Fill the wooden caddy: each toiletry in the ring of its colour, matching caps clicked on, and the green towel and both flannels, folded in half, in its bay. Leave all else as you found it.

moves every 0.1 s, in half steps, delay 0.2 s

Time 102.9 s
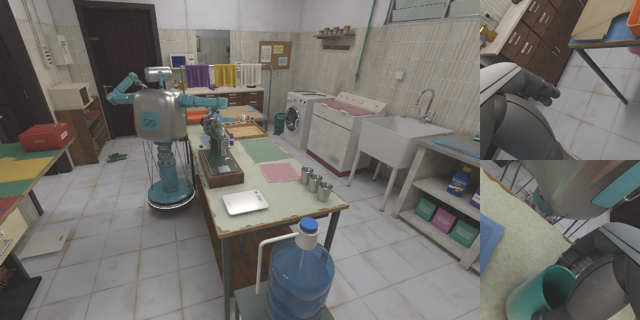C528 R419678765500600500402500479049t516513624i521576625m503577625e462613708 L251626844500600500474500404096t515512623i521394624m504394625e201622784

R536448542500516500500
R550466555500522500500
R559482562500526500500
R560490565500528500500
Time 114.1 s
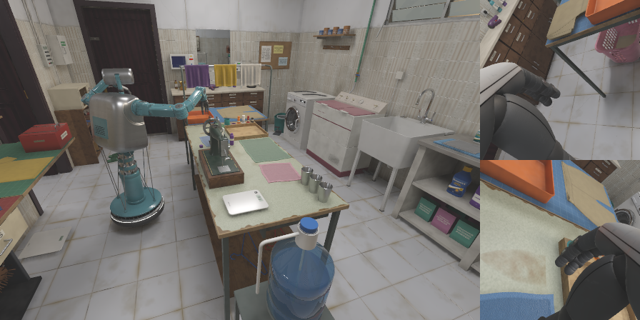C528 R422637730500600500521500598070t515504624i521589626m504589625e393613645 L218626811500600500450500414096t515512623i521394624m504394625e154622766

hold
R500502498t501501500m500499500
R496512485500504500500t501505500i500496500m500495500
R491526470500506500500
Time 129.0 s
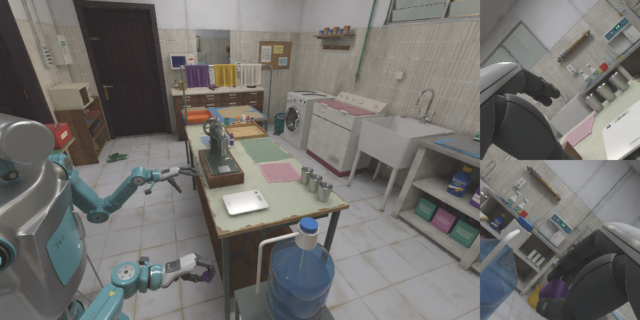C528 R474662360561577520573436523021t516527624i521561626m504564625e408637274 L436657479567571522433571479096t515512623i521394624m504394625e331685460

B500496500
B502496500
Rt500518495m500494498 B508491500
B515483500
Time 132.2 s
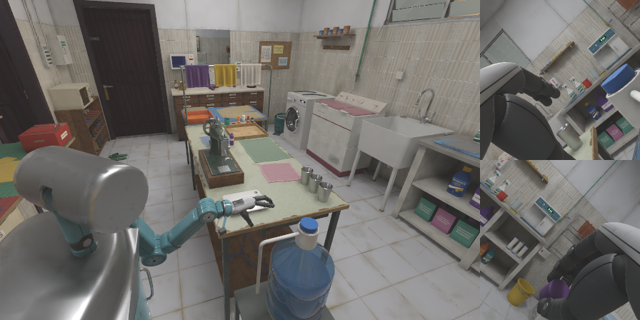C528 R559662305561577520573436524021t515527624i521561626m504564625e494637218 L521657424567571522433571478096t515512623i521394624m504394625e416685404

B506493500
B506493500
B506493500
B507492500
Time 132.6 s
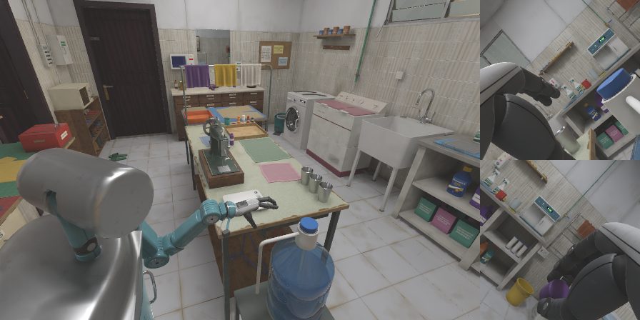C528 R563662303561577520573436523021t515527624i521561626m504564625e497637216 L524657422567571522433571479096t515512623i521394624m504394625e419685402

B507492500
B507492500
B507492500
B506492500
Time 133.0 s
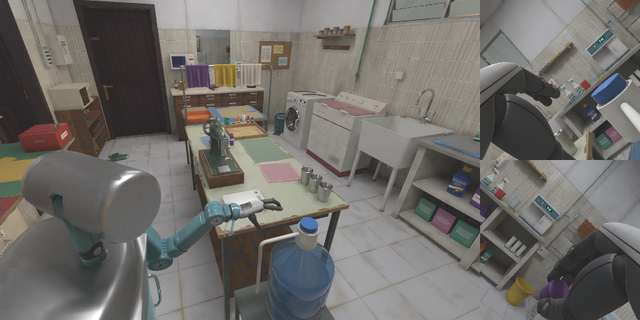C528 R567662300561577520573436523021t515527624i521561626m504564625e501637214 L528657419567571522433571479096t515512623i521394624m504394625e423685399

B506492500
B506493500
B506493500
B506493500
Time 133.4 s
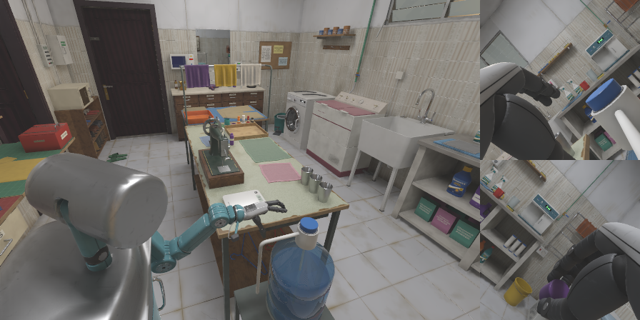C528 R570662298561577520573436523021t515527624i521561626m504564625e505637211 L532657417567571522433571479096t515512623i521394624m504394625e427685397

B505494500
B504495500
B504495500
B504495500
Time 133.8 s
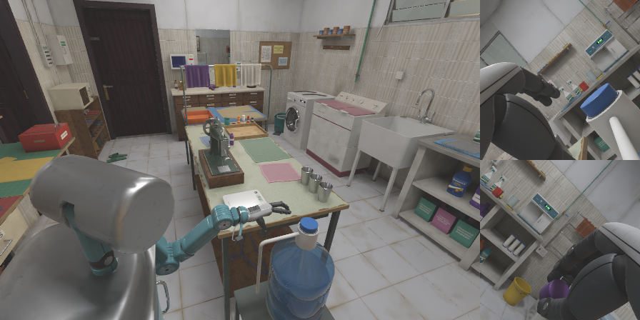C528 R574662296561577520573436523021t515527624i521561626m504564625e508637209 L535657415567571522433571479096t515512623i521394624m504394625e430685395

B503496500
B503497500
hold
B501499500
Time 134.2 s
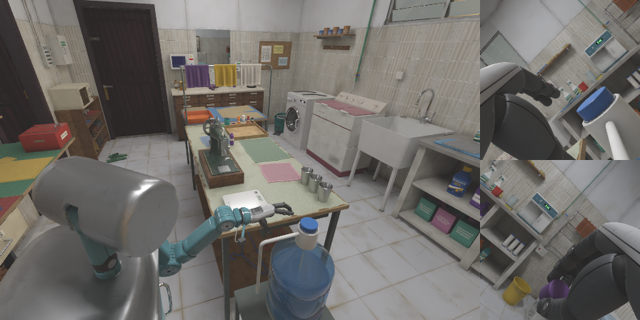C528 R576662295561577520573436523021t515527624i521561626m504564625e510637208 L537657413567571522433571479096t515512623i521394624m504394625e432685393

hold
hold
hold
B501499500
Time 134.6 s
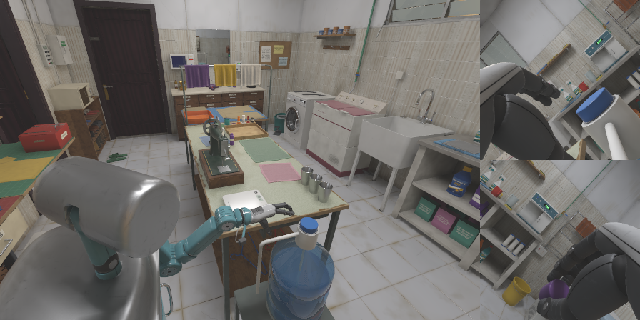C528 R576662294561577520573436523021t515527624i521561626m504564625e511637207 L538657413567571522433571479096t515512623i521394624m504394625e433685393

hold
B501498500
B501498500
B502498501
B502498500
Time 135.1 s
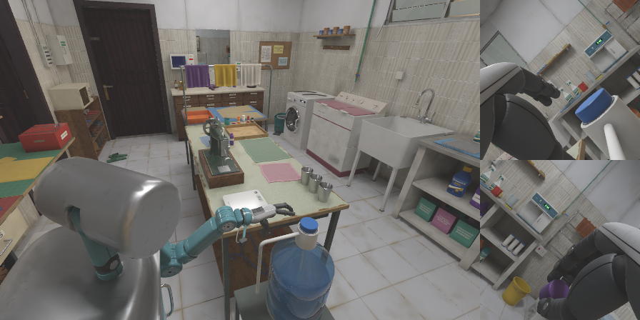C528 R577662294561577520573436524021t515527624i521561626m504564625e511637207 L538657413567571522433571478096t515512623i521394624m504394625e433685393

B502498500
B502497500
B502497500
B503497500
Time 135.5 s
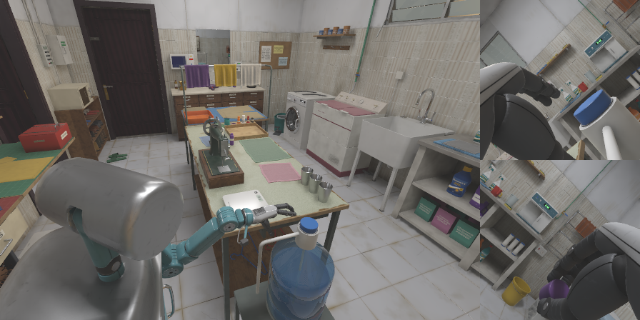C528 R578662293561577520573436524021t515527624i521561626m504564625e512637206 L539657412567571522433571478096t515512623i521394624m504394625e434685392

B503497500
B503497500
B503496500
B503496500
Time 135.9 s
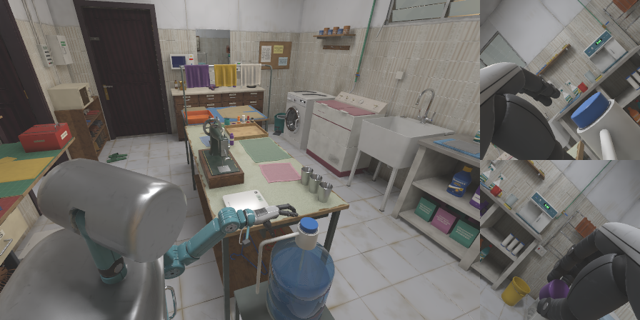C528 R580662292561577520573436524021t515527624i521561626m504564625e514637205 L541657411567571522433571478096t515512623i521394624m504394625e436685391

B503496500
B503496500
B503496500
B504496500
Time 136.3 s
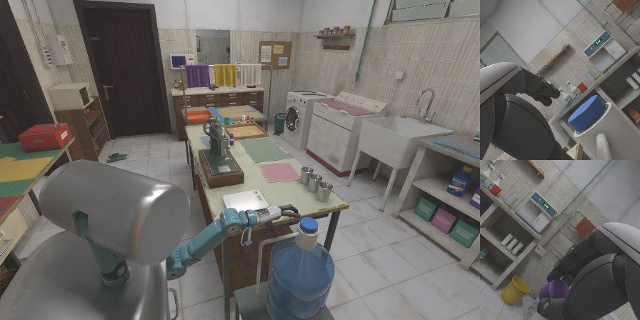C528 R581662291561577520573436524021t515527624i521561626m504564625e516637204 L543657410567571522433571479096t514513623i521394624m504394625e438685390

Lt504498501 B504496500
Lt506498501 B503496500
Rt500518495 Lt508497502 B503496500
Lt510497502 B503496500
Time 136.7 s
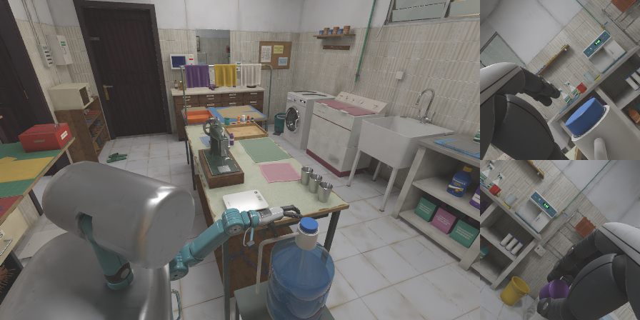C528 R583662290561577520573436524021t515527624i521561626m504564625e518637203 L545657409567571522432570479096t510514622i521394624m504394625e440685389

Lt512496502 B504496500
Lt515494503 B504496500
Lt517494503 B503496500
Lt519494503 B502496499
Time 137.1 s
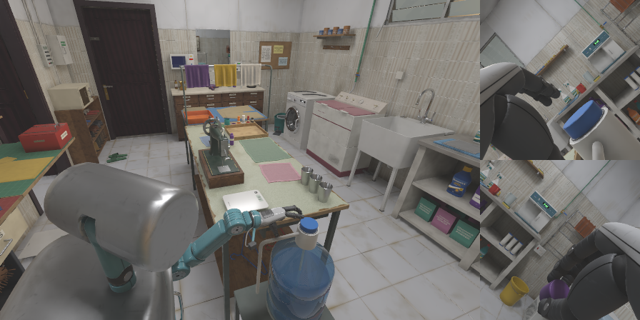C528 R585662289561577520573436524021t515527624i521561625m504564625e520637202 L546656409567571523432570480096t506515621i521394624m504394625e441685389

Lt521493504 B503497499
Lt523492504 B503497500
Lt525490505 B503497500
Lt528491504 B502497500
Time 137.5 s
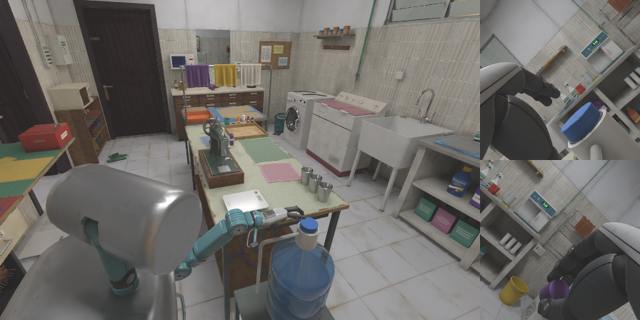C528 R587662288561577520573436524021t515527624i521561625m504564625e522637201 L548656408566571523431570481096t504515621i521394624m504394625e443685388

Lt530490504 B502497500
Lt532491504
Lt534491503 B502498500
Lt535490503
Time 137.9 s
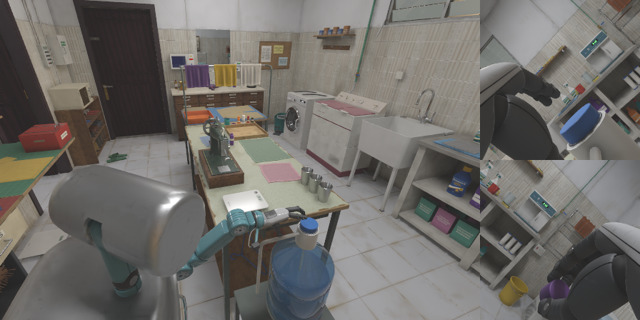C528 R588662287561577520573436524021t515527624i521561625m504564625e523637200 L548656408566571524431570481096t503513621i521394624m504394625e444684388

Lt537491503 B501498499
hold
Lt506501499 B501499500
Lt483507499
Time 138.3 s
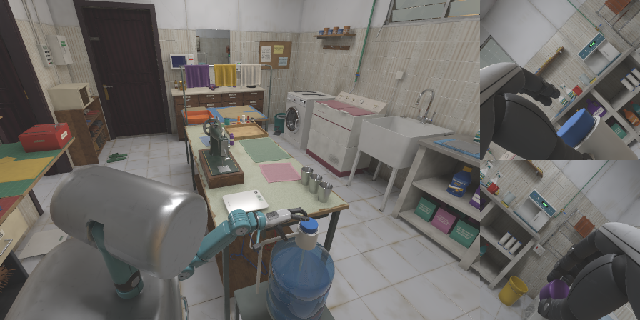C528 R589662286561577520573436523021t515527624i521561625m504564625e524637199 L551657405567571522431570480095t536504624i521394624m504394625e446685386

Lt479508499
Lt485506499
hold
hold
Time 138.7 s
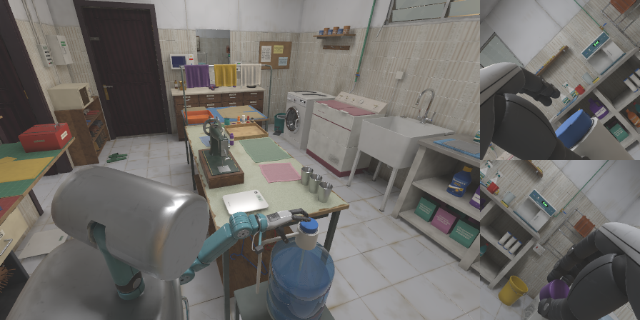C528 R589662286561577520573436523021t515527624i521561625m504564625e524637199 L551657405567571522433571479096t518511623i521394624m504394625e446685385

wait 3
Rt502518495m501493497
hold
R498496500500500502500 L500496498
R496486499497500508500 L503486494
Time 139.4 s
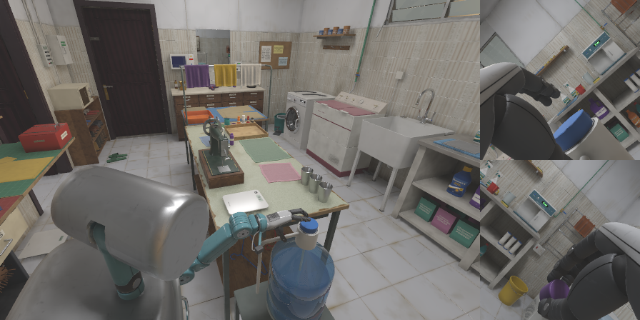C528 R589662286561577520573436524021t515527624i521561625m504564625e524637199 L551657405567571522433571478096t515512623i521394624m504394625e446685385

R492472499495500515500 L504472488
R486458498492500523500 L505454485
R480448499489500531500 L503442480
R480444499489500533500 L501438480500500502500e545476534
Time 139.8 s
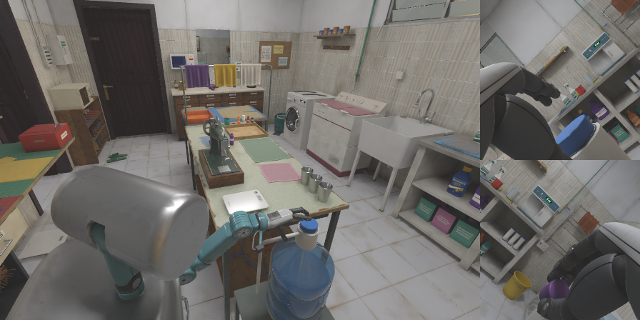C528 R588659286557580519577441524021t515527624i521561625m504564625e525634199 L551654404567571522433571479096t515512623i521394624m504394625e448685385

R480446501489500533500 L499438484499500504500e548470544
R480446499489500533500 L494438485497500506500
R480446499491500533500 L492436485497500506500
R480446499491500533500 L490436486497502508500
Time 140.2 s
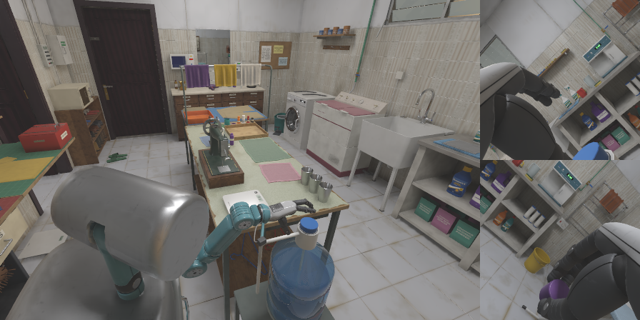C528 R583648285537592512588461528021t515527624i521561625m504564625e529626201 L552641400566572522432570478096t515512623i521394624m504394625e458680390

R480450501489500531500 L487442490497500508500
R486464500492500523500 L489458494499500506500
R492478499496500513500 L495474495499500504500
L498488498
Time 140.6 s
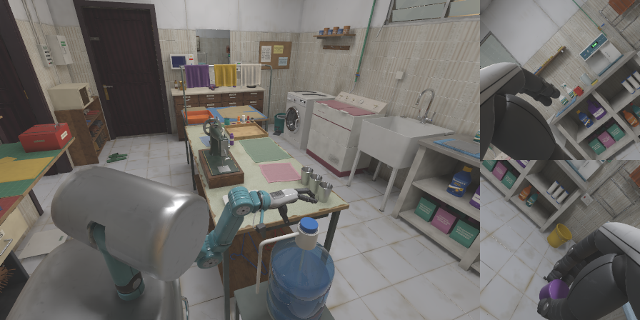C528 R578637285514599505594485530021t515527624i521561625m504564625e535618207 L549628397563575520428566477096t515512623i521394624m504394625e472672393

hold
hold
R500500500
B500498503
B501494511
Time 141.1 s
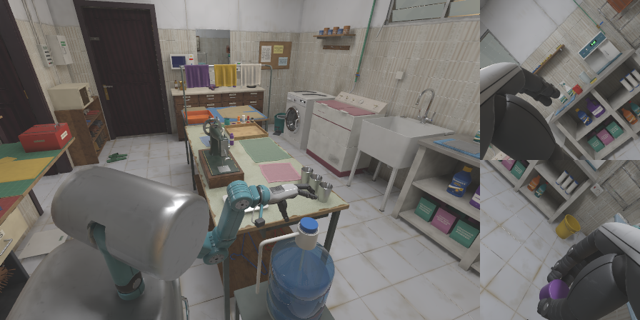C528 R577634285508600503595491531021t515527624i521561625m504564625e536616209 L548624396561576520427565477096t515512623i521394624m504394625e475669394

B502490521
B503485530
L500500500 B504480539
B505475548
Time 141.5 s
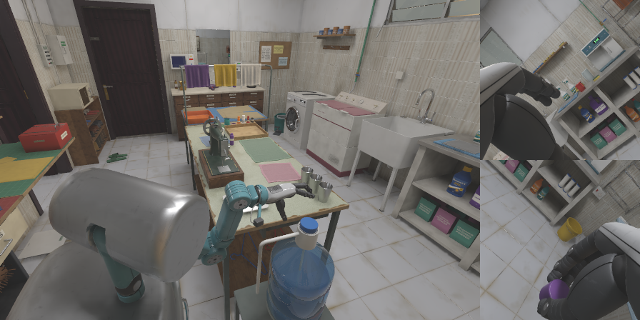C528 R578634287508600503594491534021t515527624i521561625m504564625e540616210 L546624398561576522428565474096t515512623i521394624m504394625e473669393

B506472556
B506469562
B507466568
B508464572
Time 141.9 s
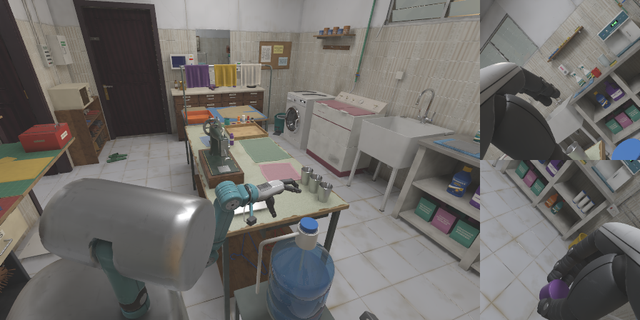C528 R584634299508600504588491547021t515527624i521561625m504564625e558616218 L536624404557576530433565464096t515512623i521394624m504394625e465669389

Rt503518495 B509463575
B509461577
B509461579
B509461578
